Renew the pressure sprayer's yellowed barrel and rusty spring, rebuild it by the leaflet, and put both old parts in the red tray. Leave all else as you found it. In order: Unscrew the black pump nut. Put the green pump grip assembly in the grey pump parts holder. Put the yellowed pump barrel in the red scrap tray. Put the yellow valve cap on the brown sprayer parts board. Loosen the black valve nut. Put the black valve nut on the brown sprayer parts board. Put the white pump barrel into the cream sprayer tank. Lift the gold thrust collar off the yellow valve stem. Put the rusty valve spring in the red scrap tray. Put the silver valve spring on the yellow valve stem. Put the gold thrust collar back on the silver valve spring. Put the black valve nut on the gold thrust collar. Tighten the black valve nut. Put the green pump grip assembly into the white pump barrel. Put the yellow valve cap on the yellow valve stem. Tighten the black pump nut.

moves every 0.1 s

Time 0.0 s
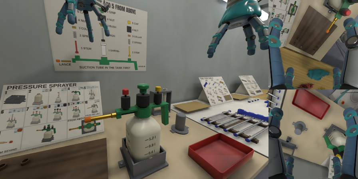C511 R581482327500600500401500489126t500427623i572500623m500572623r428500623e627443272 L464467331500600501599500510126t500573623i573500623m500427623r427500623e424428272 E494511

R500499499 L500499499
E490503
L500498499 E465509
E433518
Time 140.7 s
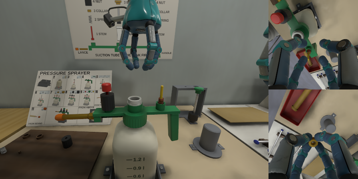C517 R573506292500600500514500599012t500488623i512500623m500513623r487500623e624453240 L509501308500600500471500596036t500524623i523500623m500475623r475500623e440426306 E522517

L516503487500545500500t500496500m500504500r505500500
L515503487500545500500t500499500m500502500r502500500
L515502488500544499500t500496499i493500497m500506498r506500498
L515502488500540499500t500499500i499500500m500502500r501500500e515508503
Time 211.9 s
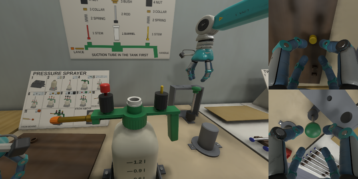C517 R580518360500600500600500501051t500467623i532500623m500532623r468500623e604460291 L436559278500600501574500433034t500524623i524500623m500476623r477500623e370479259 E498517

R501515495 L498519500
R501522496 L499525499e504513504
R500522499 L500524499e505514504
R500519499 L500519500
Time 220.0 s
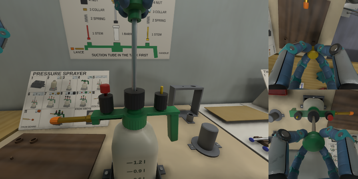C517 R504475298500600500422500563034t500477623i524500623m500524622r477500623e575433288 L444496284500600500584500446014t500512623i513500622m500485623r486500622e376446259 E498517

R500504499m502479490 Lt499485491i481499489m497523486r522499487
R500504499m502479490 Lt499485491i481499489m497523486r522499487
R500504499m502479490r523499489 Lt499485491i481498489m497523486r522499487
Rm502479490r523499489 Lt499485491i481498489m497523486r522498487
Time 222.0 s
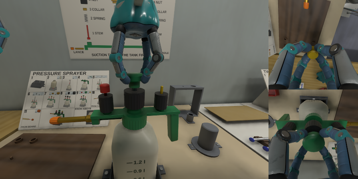C517 R504506297500600500422500563034t500477623i524500623m500524622r477500623e576447294 L444495284500600500584500446014t500512623i513500622m500485623r486500622e376446259 E498517

Ri477499489m502479490r523499489 Lt499485491i481498489m497524486r522498487
Ri477499489m502479490r523499489 Lt499485491i481498489m497523486r522498487
Ri477499489m502478490r523499489 Lt499485491i481498488m497523486r522498487
Ri477499489m502478490r523499489 Lt499485491i481498488m497523486r522498487
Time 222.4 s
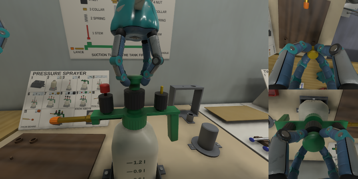C517 R504506297500600500422500563034t500477623i524500623m500524622r477500623e576448294 L444495284500600500584500446014t500512623i513500622m500485623r486500622e376446259 E498517

R500498498500500500500i477499489m502479490r523499489 Lt499485491i481498489m497523486r522498487
Ri477499489m502479490r523499489 Lt499485491i481498489m497523486r522498487
R500498498i477499489m502479490r523499489 Lt499485491i481498489m497523486r522498487
Ri477499489m502479490r523499489 Lt499485491i481498489m497523486r522498487
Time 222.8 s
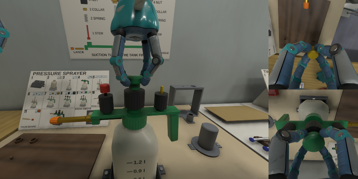C517 R504506297500600501422499563034t500477623i524500623m500524622r477500623e576448294 L444495284500600500584500446014t500512623i513500622m500485623r486500622e376446259 E498517

R500498499500500500500i477499489m502479490r523499489 Lt499485491i482498489m497523486r522498487
Ri477499489m502479490r523499489 Lt499485491i482498489m497523486r522498487
Ri477499489m503479490r523499489 Lt499485491i482498489m497523486r522498487
Ri477499489m503479490r523499489 Lt499485491i482498489m497523486r522498487
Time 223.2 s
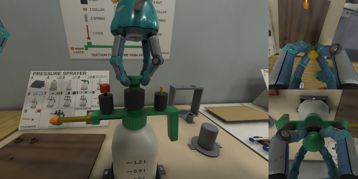C517 R504507297500600501422499563034t500477623i524500623m500524622r477500623e576448294 L444495284500600500584500446014t500512623i513500622m500485623r486500622e376446259 E498517

Rt500515493i478499490m502480491r522499490 Lt499485491i482498489m497523486r522498487
Rt500508497i489500496m501490496r511500496 Lt499485491i482498489m497523485r522498486
Rt500499500i500500501m500500501r500500501 Lt499485491i482498489m497523485r522498486
Rt500498500i501500500m500501500r499500500 Lt499485491i482498489m497523486r522498486
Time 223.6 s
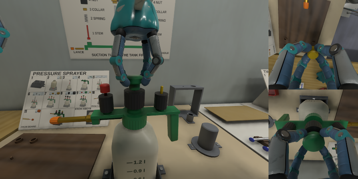C517 R504506297500600501422499563037t500475623i526500624m500526623r475500624e576448294 L444495284500600500584500446013t500512623i513500622m500485622r486500622e376446259 E498517

Rt500497500i502500500m500502500r498500500 Lt499485491i482498489m497523486r522498486
Rt500497500i503500499m500503499r497500499 Lt499485491i482498489m497523486r522498486
Rt500494500i506500499m500507500r493500499 Lt499485491i482498489m497523486r522498487
R500499499i505500500 Lt499485491i482498489m497523486r522498486
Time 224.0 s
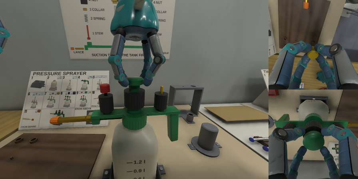C517 R504506297500600501422499563047t500470623i530500623m500530623r471500623e576447294 L444495284500600500584500446013t500512623i513500622m500485622r486500622e376446259 E498517

Rm500503500r495500500 Lt499485491i482498489m497523486r522498486
Rm500501500 Lt499485491i482498489m497523486r522498486
Rt500499500i501500500 Lt499485491i482498489m497523486r522498486
R500499498499493500500 Lt499485491i482498489m497523486r522498486
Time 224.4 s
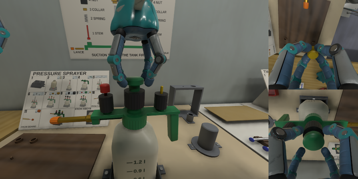C517 R504506297500600501422500562051t500468623i532500623m500532623r468500623e576448294 L444495284500600500584500446013t500512623i513500622m500485622r486500622e376446259 E498517

R500499498499482500500 Lt499485491i482498489m497523486r522498486
R500499498500473500500 Lt499485491i482498489m496523486r522498486
R500499498500468500500 Lt499485491i482498489m496523486r522498486
R500503499500473500500 Lt499485491i482498489m496523486r522498486
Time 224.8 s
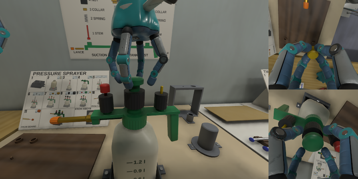C517 R504507297500600500405500531051t500467623i532500623m500532623r468500623e576450295 L444495284500600500584500446013t500512623i513500622m500485622r486500622e376446259 E498517

R500508500500484500500 Lt499485491i482498489m496523486r522498486
R500513500500493500500 Lt499485491i482498489m496523486r522498486
R500514500 Lt499485491i482498489m496523486r522498486
R500510500 Lt499485491i482498489m496523486r522498486
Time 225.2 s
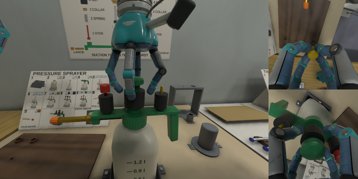C517 R504512297500600499401500517051t500467623i532500623m500532623r468500623e576454296 L444495284500600500584500446013t500512623i513500622m500485622r486500622e376446259 E498517

R500504500 Lt499485491i482498489m496523486r522498486
Lt499485491i482498489m496523486r522498486
Lt499485491i482498489m496523486r522498486
Rt500501500i499500500r501500500 Lt499485491i482498489m496523486r522498486
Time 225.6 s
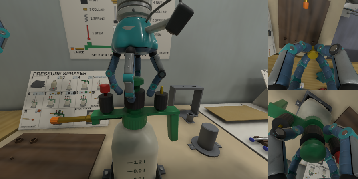C517 R503513297500600500402500517051t500468623i532500623m500532623r468500623e576455296 L444495284500600500584500446013t500512623i513500622m500485622r486500622e376446259 E498517

Rt500505500i495500500m500496500r505500500 Lt499485491i482498489m496523486r522498486
R500498499500501500500 Lt499485491i482498489m496523486r522498486
R500498499500505500500t500505500i495500500m500496500r505500500 Lt499485491i482498489m496523486r522498486
R500499499500510500500t500505500i495500500m500496500r499500500 Lt499485491i482498489m496523486r522498486
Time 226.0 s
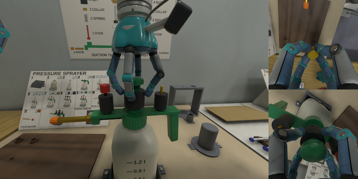C517 R503513297500600500402500522044t500472623i527500623m500529623r470500623e576455296 L444495284500600500584500446013t500512623i513500622m500485622r486500622e376446259 E498517

R500499499500523500500t500500499i495500500m500501500e499492498 Lt499485491i482498489m496523486r522498486
R500499499500541499500t500504499i495500499m500496499r506500499 Lt499485491i482498489m496523486r522498486
R500499499501551499500t500510496i487500495m500486495r516500495 Lt499485491i482498489m496523486r522498486
R500499499501554500500t500515494i480500490m500477491r523500491 Lt499485491i482498489m496523486r522498486
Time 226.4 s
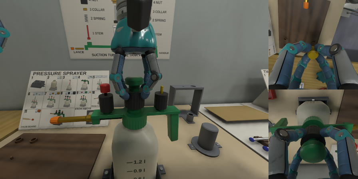C517 R503513297501600500433500574040t500475623i525500623m500528623r471500623e575451296 L444495284500600500584500446013t500512623i513500622m500485622r486500622e376446259 E498517

R500498499500554500500t500515494i478500489m500476490r524500490 Lt499485491i482498490m496523487r522498487
R501498499500554500500 Lt499485491i482498490m496523487r522498487
R501498499500555500500e499487496 Lt499485491i482498489m496523486r522498486
R502498499500555500500 Lt499485491i482498489m496524485r522498486
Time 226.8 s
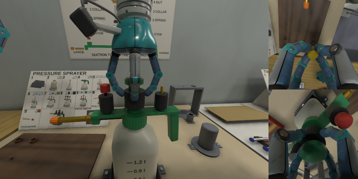C517 R503513297500600500506500600039t500475622i525500623m500528623r472500623e575447294 L444495284500600500584500446013t500512623i513500622m500485623r486500622e376446259 E498517

R502498499500555500500 Lt499485491i482498489m496524485r522498486
R502498498500554499500 Lt499485491i482498490m496523486r522498487
R502498498500554499500 Lt499485491i482498490m496523486r522498487
R502498497500555500500e497487495 Lt499485491i482498490m496523486r522498487
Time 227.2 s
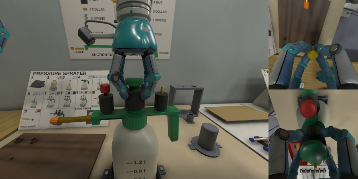C517 R503514298500600500569500572039t500475623i525500623m500528623r472500623e574443293 L444496284500600500584500446013t500512623i513500622m500485623r486500622e376446259 E498517

R502498497500555500500 L501498498t499485491i482498489m496523485r522498486
R502498497500555499500 Lt499485491i482498489m496523485r522498486
R502498496499554499500e495486493 Lt499485491i482498489m496523486r522498486
R502498496499554500500 Lt499485491i482498489m496523486r522498486
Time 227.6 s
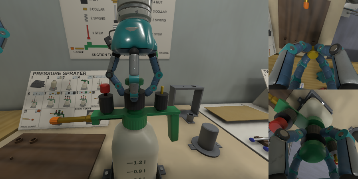C517 R503513298500600500599500490039t500475623i525500623m500527623r472500623e572437290 L444495284500600500584500446013t500512623i513500622m500485622r486500622e376446259 E498517

R502498496500555500500 Lt499485491i482498489m496523486r522498486
R501498496500555499500 Lt499485491i482498489m496523486r522498486
R501498496499555499500i478501490m501477490r522501491 Lt499485491i482498490m496523486r522498487
R501498496499554499500i478501490m501477490r522501491e491483490 Lt499485491i482498490m496523486r522498487
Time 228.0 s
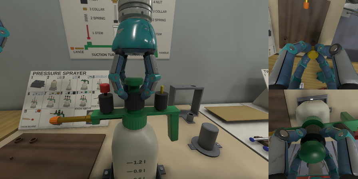C517 R503514298499600500561500421039t500474623i525500623m500527623r472500623e570432287 L444495284500600500584500446013t500512623i513500622m500485622r486500622e376446259 E498517

R500498496500554499500i478501490m501477490r522501491 Lt499485491i482498490m496523487r522498487
R500498496500554499500i478501490m501477490r523501490 Lt499485491i482498489m496523486r522498486
R500498496500555500500i478501490m501477490r523501490 Lt499485491i482498489m496523486r522498486
R500498496500555500500i478501490m501477490r523501490 Lt499485491i482498489m496523486r522498486
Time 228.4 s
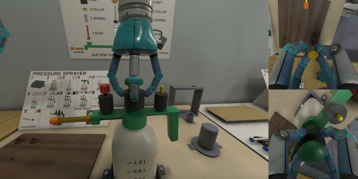C517 R504514298500600501485501401039t500475623i525500623m500527623r472500623e566425283 L444495284500600500584500446013t500512623i513500622m500485623r486500622e376446259 E498517

R499498497499555500500i478502490m501477490r523501490 Lt499485491i482498490m496523486r522498487
R499498497499554500500i479502490m501477490r523502490 Lt499485491i482498490m496523486r522498487
R499498497500554499500i479502490m501477490r523502490 Lt499485491i482498490m496523486r522498487
R499498498500554499500i479502490m501477490r523502490 Lt499485491i482498489m496523486r522498486
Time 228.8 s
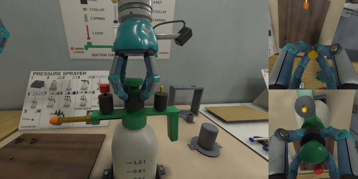C517 R503514297501600500418501442039t500475623i525500623m500527623r472500623e560419277 L444495284500600500584500446013t500512623i513500622m500485623r486500622e376446259 E498517

R499497498500540500500i479502490m501477490r523502490 Lt499485491i482498489m496523486r522498486
R500497499500518500500i479502490m501477490r523502490 Lt499485491i482498489m496523486r522498486
Ri479502490m501477490r523502490 Lt499485491i482498490m496523486r522498487
Ri479502490m501477490r523502490 Lt499485491i482498490m496523486r522498487
Ri479502490m501477490r523502490 Lt499485491i482498490m496523486r522498487
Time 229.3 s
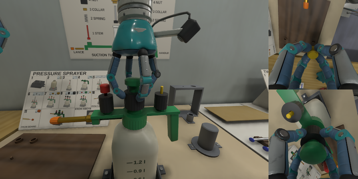C517 R503514297501600500406501465039t500475623i525500623m500527623r472500623e557417274 L444495284500600500584500446013t500512623i513500622m500485623r486500622e376446259 E498517

Ri479502490m501477490r523502490 Lt499485491i482498490m496523486r522498486
Ri479502490m501477490r523502490 Lt499485491i482498490m496523486r522498486
R500496499i479502490m502477490r523502490 Lt499485491i482498490m496523486r522498486
Ri479502490m502477490r523502490 Lt499485491i482497490m496523486r522498487
Ri479502490m502477490r523502490 Lt499485491i482497490m496523486r522498487
Ri479502490m502477489r523502490 Lt499485491i482497490m496523486r522498487
Ri479502490m502477489r523502490 Lt499485491i482497490m496523486r522498487
Rt500510496i484502493m501483493r517502494 Lt499485491i482497489m496523486r522498486
R500496499500499501500t500503499i495501499m500495499r505501499 Lt499485491i482497489m496523486r522498486
R500494499500495501500t500499500i501500500m500501500r499500500 Lt499485491i482497490m496523486r522498487
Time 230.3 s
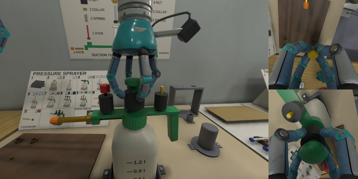C517 R504514297500600500406500465040t500474623i525500623m500528623r471500623e557417274 L444495284500600500584500446013t500512623i513500622m500485623r486500622e376446259 E498517

R500488499500487500500t500498500i502500500m500502500r498500500 Lt499485491i482497490m496523486r522498487
R500484499500478500500t500497499i503500499m500503499r497500499 Lt499485491i482497490m496523486r522498487
R500490498500463500500t500496500i505500500m500503500r497500500 Lt499485491i482497490m496523486r522497487
R500497499500450500500t500496500i505500500r498500500 Lt499485491i482497490m496523486r522497487
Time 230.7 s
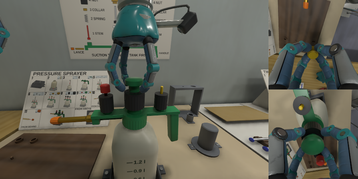C517 R503509297500600500423500436047t500471623i529500623m500531623r468500623e562417276 L444495284500600500584500446013t500512623i513500622m500485623r486500622e376446259 E498517

R500500499500444500500 Lt499485491i482497490m496523486r522497486
R500499499500443500500e512514513 Lt499485491i482497490m496523486r522497486
R500499499500443500500i501500500 Lt499485491i482497490m496523486r522497487
R500499499500443500500 Lt499485491i482497490m496523486r522497487
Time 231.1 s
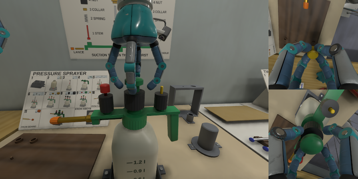C517 R503509297500600500496500400050t500468623i532500623m500532623r468500623e567424282 L444495284500600500584500446013t500512623i513500622m500485623r486500622e376446259 E498517

R500499499500444501500 Lt499485491i482497490m496523486r522497487
R500499499500444501500 Lt499485491i482497490m496523486r522497487
R500499499500443500500e507514509 Lt499485491i482497490m496523486r522497487
R500499499500443500500t500499500 Lt499485491i482497490m496523486r522497487
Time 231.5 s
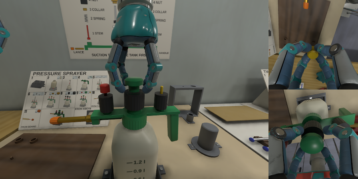C517 R503509297500600500572500431050t500468623i532500623m500532623r468500623e571431287 L444495284500600500584500446013t500512623i513500622m500485623r486500622e376446259 E498517

R500498499500444500500 Lt499485491i482497490m496523486r522497487
R500499499500444500500 Lt499485491i482497490m496523486r522497487
R500499499500444501500 Lt499485491i482497490m496523486r522497487
R500499499500443501500e504512506 Lt499485491i482497490m496523486r522497487
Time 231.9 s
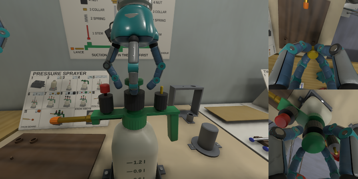C517 R503509297500600500600500506051t500467623i532500623m500532623r468500623e574438290 L444495284500600500584500446013t500512623i513500622m500485623r486500622e376446259 E498517

R500499499500443500500 Lt499485491i482497490m496523486r522497487
R500499499500444500500 Lt499485491i482497490m496523486r522497487
R500499499500444500500 Lt499485491i482497490m496523486r522497487
R500498499500443501500 Lt499485491i482497490m496523486r522497487
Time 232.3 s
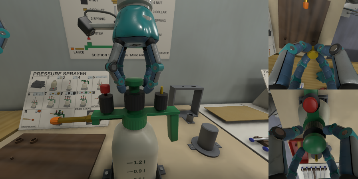C517 R504510297500600500562500578051t500467623i532500623m500532623r468500623e575443293 L444496284500600500584500446013t500512623i513500622m500485623r486500622e376446259 E498517

R500498499500443501500e502509503 Lt499485491i482497490m496523486r522497487
R500499499500443500500 Lt499485491i482497490m496523486r522497487
R500499499500443500500 Lt499485491i482497490m496523486r522497487
R500499499500443500500 Lt499485491i482497490m496523486r522497487
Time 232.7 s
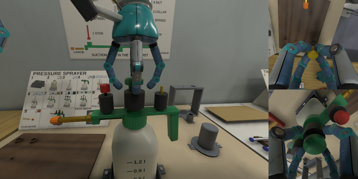C517 R504509297500600500483500599051t500467623i532500623m500532623r468500623e576448295 L444495284500600500584500446013t500512623i513500622m500485623r486500622e376446259 E498517

R500499499500444500500 Lt499485492i482497490m496523486r522497487
R500500499500447500500 Lt499485492i482497490m496523486r522497487
R499507499500461500500e500510503 Lt499485491i482497490m496523486r522497487
R500512499500477500500e500508502 Lt499485491i482497490m496523486r522497487
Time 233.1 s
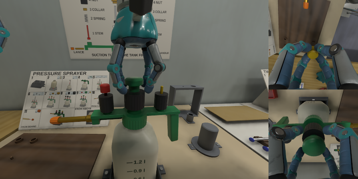C517 R504511297500600500421500562051t500467623i532500623m500532623r468500623e576453296 L444495284500600500584500446014t500512623i513500622m500485623r486500622e376446259 E498517

R500509499500489500500 Lt499485491i482497490m496523486r522497487
Lt499485491i482497490m496523486r522497487
Lt499485491i482497490m495523486r522497487
Lt499485491i482497490m495523486r522497487
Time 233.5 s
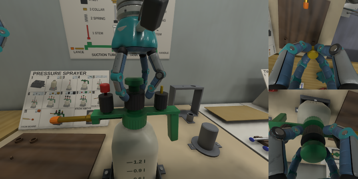C517 R503513297500600500416501554051t500467623i532500623m500532623r468500623e576454296 L444495284500600500584500446013t500512623i513500622m500485623r486500622e376446259 E498517

Lt499485491i482497490m495523486r522497487
Lt499485491i482497490m495523486r522497487
R500500499 Lt499485491i482497490m495523486r522497487
Lt499485491i482497490m495523486r522497487
Lt499485491i482497490m495523486r522497487
Lt499485491i482497490m495523486r522497487
Lt499485491i482497490m495523486r522497487
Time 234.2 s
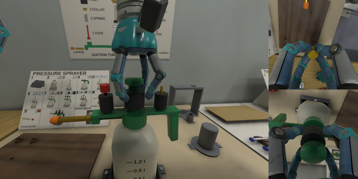C517 R503513297500600500416501554051t500467623i532500623m500532623r468500623e576454296 L444495284500600500584500446013t500512623i513500622m500485623r486500622e376446259 E498517

Ri499500500m500499500r501500500 Lt499485491i482497490m495523486r522497487
R500499500500501500500t500504500i495500500m500495500r505500500 Lt499485491i482497490m495523486r522497487
R500499500500502500500 Lt499485491i482497490m495523486r522497487
R500499499500505500500t500504500i495500500m500495500r505500500 Lt499485491i483497490m495523486r522497487
R500498498500510500500t500504501i495500500m500501500r500500499 Lt499485491i483497490m495523486r522497487
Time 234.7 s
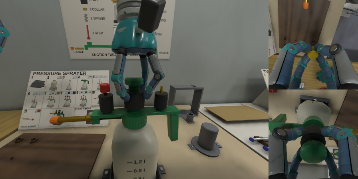C517 R503513297500600500418501557044t500471623i528500623m500529623r470500624e576454296 L444495284500600500584500446013t500512623i513500622m500485623r486500622e376446259 E498517

R501499498500523500500t500504501i495500500m500501500 Lt499485491i482497490m495523486r522497487
R501499499500540500500t500505500i501500500 Lt499485491i482497490m495523486r522497487
R501499500500551500500i501500500 Lt499485491i483497490m495523486r522497487
R500499500500555500500t500506497i489500496m500489496r510500497e499489497 Lt499485491i483497490m495523486r522497487
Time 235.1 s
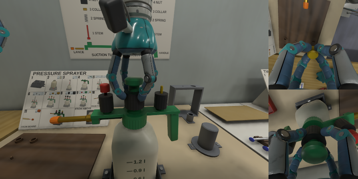C517 R504514297500600499457501590043t500475624i528500624m500531624r470500623e576452296 L444495284500600500584500446013t500512623i513500622m500485623r486500622e376446259 E498517

R500498500501555500500t500512495i478500491m500480493r518500494 Lt499485491i483497490m495523486r522497487
R500498500501555499500t500516492i473500487m500474489r522500491 Lt499485491i483497490m495523486r522497487
R501498500500554500500 Lt499485491i483497490m495523486r522497487
R501498500500554500500r520500492 Lt499485491i483497490m495523486r522497487
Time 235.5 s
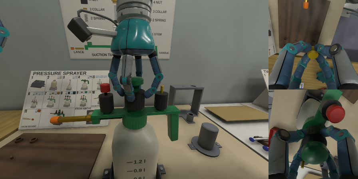C517 R503514297500600500526500597040t500476622i526500623m500530623r473500622e575448295 L444495284500600500584500446013t500512623i513500622m500485623r486500622e376446259 E498517

R502498500500555500500t500514494i475501489e498487496 Lt499485491i483497490m495523486r522497487
R502497499500556499500m501475490 Lt499485491i483497490m495523486r522497487
R503497499500555499500 Lt499485491i483497490m495523486r522497487
R503498499500554500500 Lt499485491i483497490m495523486r522497487
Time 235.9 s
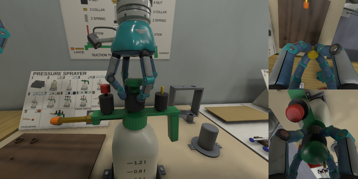C517 R503514297500600500592500539040t500476623i526500623m500529623r473500622e574443293 L444496284500600500584500446013t500512623i513500622m500485623r486500622e376446259 E498517

R503498498500555500500 Lt499485491i483497490m495523486r522497487
R503498498500555499500i475501488m501476490r520501492e496485493 Lt499485491i483497490m495523486r522497487
R503498497500555499500i475501488m501476490r520501492 Lt499485491i483497490m495523486r522497487
R503497497500555499500i475501488m502476490r520501492 Lt499485491i483497490m495523486r522497487
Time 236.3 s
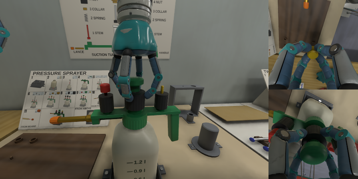C517 R503514298499600500592501461040t500476623i526500623m500529623r473500622e572438290 L444495284500600500584500446013t500512623i513500622m500485623r486500622e376446259 E498517

R503497496499555499500i475501488m502476490r520501492 Lt499485491i483497490m495523486r522497487
R503498496499555499500i474501488m502476490r520501492 Lt499485491i483497490m495523486r522497487
R502498496500554499500i475501487m502476490r520501491e492483491 Lt499485491i483497490m495523486r522497487
R502497495500554499500i475501488m502476490r520501492e490482489 Lt499485491i483497490m495523486r522497487
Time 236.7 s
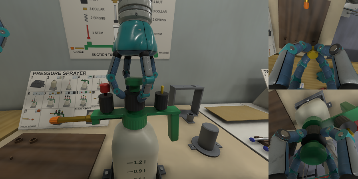C517 R503514298499600501535501406040t500476623i526500623m500529623r473500622e570432287 L444495284500600500584500446013t500512623i513500622m500485623r486500622e376446259 E498517

R502497495499554499500i475501488m502476490r520501492e490483489 Lt499485491i483497490m495523486r522497487
R501497495499555499500i475501488m502476490r520501492e490485489 Lt499485491i483497490m495523486r522497487
R501497495499555499500i474501487m502476489r521501491e489485489 Lt499485491i483497490m495523486r522497487
R500497495500554499500i475501487m503476489r521501491 Lt499485491i483497490m495523486r522497487
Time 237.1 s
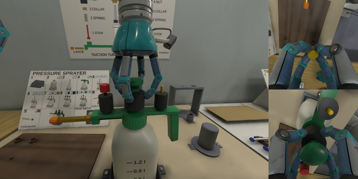C517 R504514298500600500456500410040t500476623i526500623m500529623r473500622e566425283 L444495284500600500584500446013t500512623i513500622m500485623r486500622e376446259 E498517

R500497496500554499500i475501487m503476489r521501491 Lt499485491i483497490m495523486r522497487
R500497496499554500500i475501488m503476490r521501492 Lt499485491i483497490m495523486r522497487
R499497496499541500500i475502488m503476490r521501491 Lt499485491i483497490m495523486r522497487
R499497497500519500500i475502488m503476490r521501491 Lt499485491i483497490m495523486r522497487
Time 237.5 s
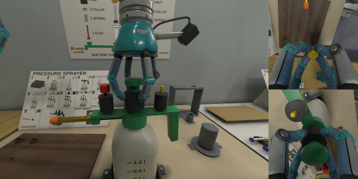C517 R504515298500600500408500462040t500476623i526500623m500529623r473500622e561420278 L444495284500600500584500446013t500512623i513500622m500485623r486500622e376446259 E498517

Ri475502488m503476490r521501491 Lt499485491i483496490m495523486r522497487
Ri475502488m503476490r521502491 Lt499485491i483496490m495523486r522497487
Ri476502488m502477490r520502491 Lt499485491i483496490m495523486r522497487
R499497497499498500500t500507498i488501496m502488497r510501497 Lt499485491i483496490m495523486r522497487
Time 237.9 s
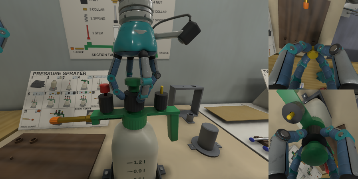C517 R504515298500600501406500466040t500476623i526500623m500529623r473500622e560419277 L444495284500600500584500446013t500512623i513500622m500485623r486500622e376446259 E498517

R499496497499496500500t500499500i500500501m500500501r500500501 Lt499485491i483496490m495523486r522497487
R499491497500491500500t500498500i502500500m500501500r499500500 Lt499485491i483496490m495523486r522497487
R499485497500483500500t500497499i502500499m500502499r498500499 Lt499485491i483496490m495523486r522497487
R499486498500469500500t500497499i503500499m500503499r497500499 Lt499485491i483496490m495523486r522497487
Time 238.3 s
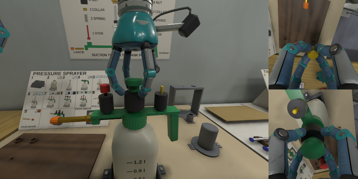C517 R504511297500600501411500454044t500473623i527500624m500531624r471500623e562419278 L444495284500600500584500446013t500512623i513500622m500485623r486500622e376446259 E498517

R500494499499454500500t500495500i505500500 Lt499485491i483496490m495523486r522497487
R500499500499445500500m500501500r498500501 Lt499485491i483496490m495523486r522497487
R500499500500442501500t500497501i503500500 Lt499485491i483496490m495523486r522497487
R500498499500442501500m500499500 Lt499485491i483496490m495523486r522497487
